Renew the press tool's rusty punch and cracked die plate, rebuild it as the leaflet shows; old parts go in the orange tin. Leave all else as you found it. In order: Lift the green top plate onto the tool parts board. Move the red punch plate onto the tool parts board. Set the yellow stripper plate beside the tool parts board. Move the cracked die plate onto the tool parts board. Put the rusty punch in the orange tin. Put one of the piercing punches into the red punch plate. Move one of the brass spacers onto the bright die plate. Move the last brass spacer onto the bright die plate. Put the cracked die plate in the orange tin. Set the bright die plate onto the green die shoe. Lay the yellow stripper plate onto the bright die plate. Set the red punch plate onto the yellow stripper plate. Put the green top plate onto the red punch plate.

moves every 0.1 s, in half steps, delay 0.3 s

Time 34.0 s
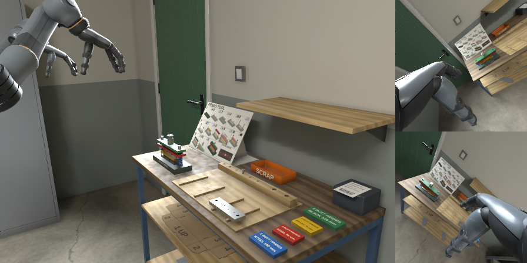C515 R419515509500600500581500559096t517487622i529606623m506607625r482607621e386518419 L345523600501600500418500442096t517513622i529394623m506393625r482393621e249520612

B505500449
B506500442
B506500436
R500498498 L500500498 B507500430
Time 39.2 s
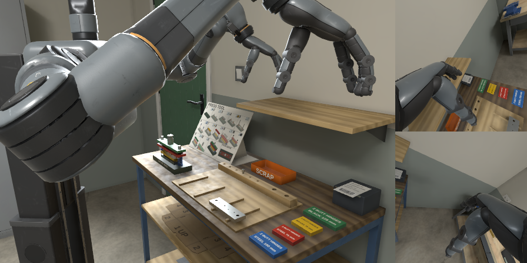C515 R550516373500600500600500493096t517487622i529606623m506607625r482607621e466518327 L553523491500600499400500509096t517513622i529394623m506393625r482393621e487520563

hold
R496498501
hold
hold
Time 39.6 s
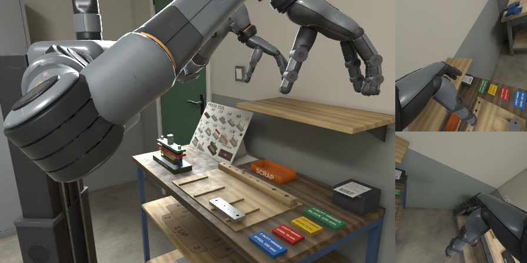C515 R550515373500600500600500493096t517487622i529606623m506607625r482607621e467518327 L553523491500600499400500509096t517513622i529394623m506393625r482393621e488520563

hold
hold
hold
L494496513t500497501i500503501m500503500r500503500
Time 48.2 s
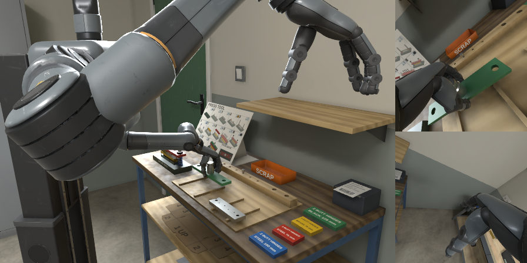C515 R551515374500600500600500493096t517487622i529606623m506607625r482607621e467518327 L512634560500600500415500447042t517483624i526424625m506424625r485424621e406575521

hold
hold
L498496500
L498502502502500500500
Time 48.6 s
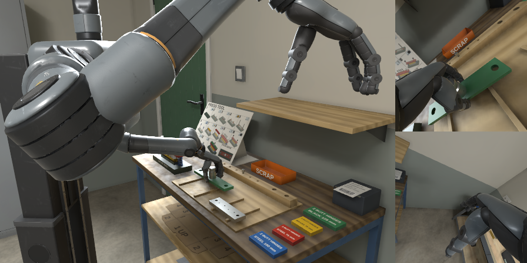C515 R551515374500600500600500493096t517487622i529606623m506607625r482607621e467518327 L513636559500600500415500447042t517483624i526424625m506424625r485424621e407575521

L498504502
L498510500502498500500t503475494i499514497m500507498r500504499
L498506498t501491499i500505500m500502500r500501500
Lt500501500i500499500m500499500r500499500
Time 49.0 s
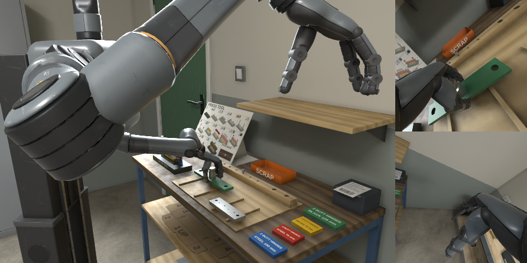C515 R551515374500600500600500493096t517487622i529606623m506607625r482607621e467518327 L513638559500600500415500447042t517483624i526424625m506424625r485424621e407575521

Li500499500m500499500r500499500
L498500498
L498484498t500501500r500499500
L498466498t500504500i500496500m500496500r500496500
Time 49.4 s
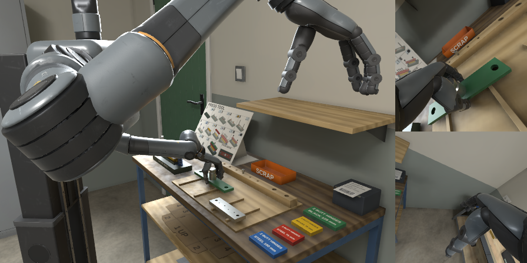C515 R551515373500600500600500493096t517487622i529606623m506607625r482607621e467518327 L513639559501600501415501447045t517484624i526423625m506422625r485422621e408575520

L498454500t500510500i501490500m500490500r499490500
L498448500t500508500i501491500m500492500r499493500
L500448500t500504500i500496500m500496500r500497500
L498448502i500501500m500501500
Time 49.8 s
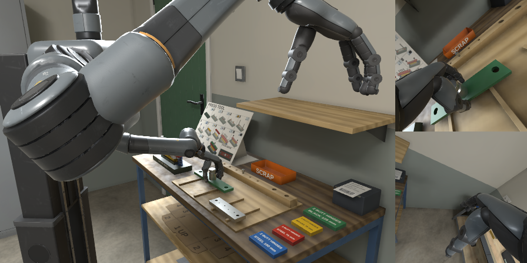C515 R551515373500600500600500493096t517487622i529606623m506607625r482607621e467518327 L513634559500600501415501447050t516487624i527420625m506420625r484420621e406574521

L492448512t500499500
L484448521
L465458543
L449470564
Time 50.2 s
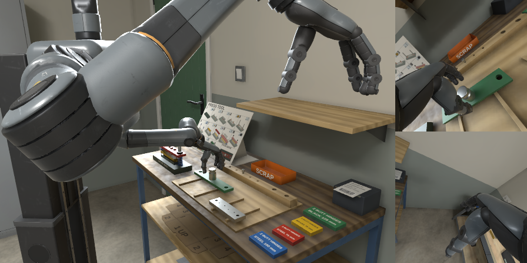C515 R551515373500600500600500493096t517487622i529606623m506607625r482607621e467518327 L512623559501600501415501447062t516493624i527414625m506414625r484415621e404573523

L441478576
L437478580498500500500
L437478580
L437478580
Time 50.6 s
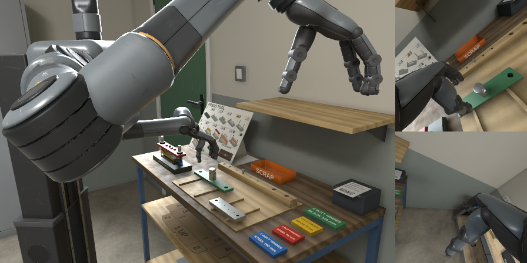C515 R551515373500600500600500493096t517487622i529606623m506607625r482607621e467518327 L504614570500600501415501447060t516492624i527415625m506415625r484415621e397566529

L437480580
L435482581e475462517
L435486581e491494497
L437494580e501506494
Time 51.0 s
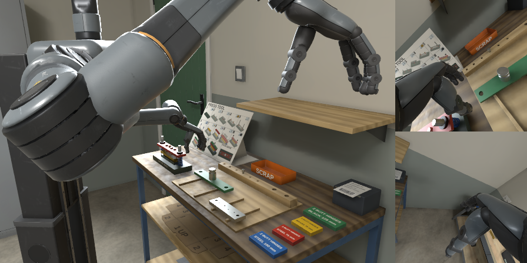C515 R551515373500600500600500493096t517487622i529606623m506607625r482607621e467518327 L490610588500600500415500447060t516492624i527415625m506415625r484415621e389555534

L437500580e508508501
L437506580e511508506
L440524574e511502514
L447538566500500500500e512498520
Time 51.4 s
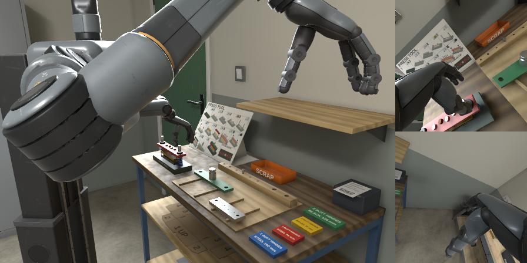C515 R551515373500600500600500493096t517487622i529606623m506607625r482607621e467518327 L476607605501600500415501447060t516492624i527415625m506415625r484415621e389554535

L459538554e512498520
L470530538
L485516519
hold
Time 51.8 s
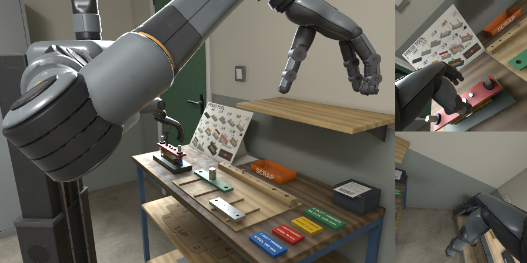C515 R551515373500600500600500493096t517487622i529606623m506607625r482607621e467518327 L464613621501600500415501447060t516492624i527415625m506415625r484415621e391554539

hold
hold
L500514498t500498500i500502500m500502500r500502500
L500528498t500497500
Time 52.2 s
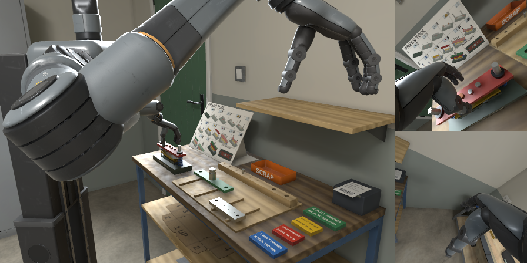C515 R551515373500600500600500493096t517487622i529606623m506607625r482607621e467518327 L461616624501600500415501447060t516492624i527415625m506415625r484415621e392554540

L500532498t501486499i499507500m500504499
L500528500t500497500i500504500m500503500r500503500
L500518498t500494500i499508500m500508500r501509500
L500508500t500502500m500511500r501512500
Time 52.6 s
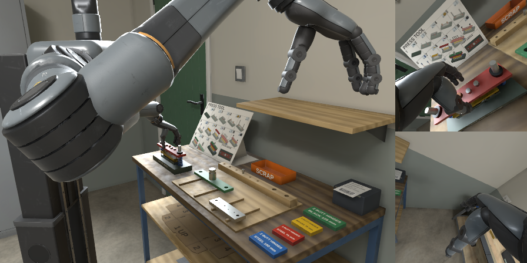C515 R551515373500600500600500493096t517487622i529606623m506607625r482607621e467518327 L461620624501600500415501447057t517490624i527417625m506417625r484416621e393556539

Li499505500m500507500r501510500
Lt500494499i500503499m500501499r500501500
Lt501479497i499508499m500501499r500502499
Lt502467492i499514497m500505498r500504499
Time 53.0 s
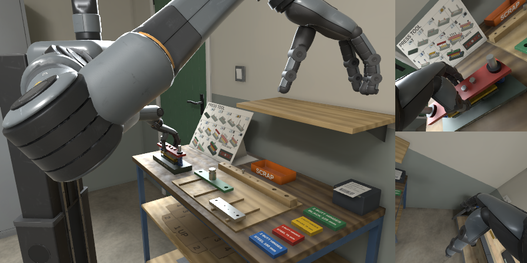C515 R551515373500600500600500493096t517487622i529606623m506607625r482607621e467518327 L461623624501600500415501447045t517486624i526424625m506424625r485425621e394557539

L498500498t503467491i499517496m500508498
Lt503467491i498520496m500511498r500505499
L500490500i498520495
L500472500
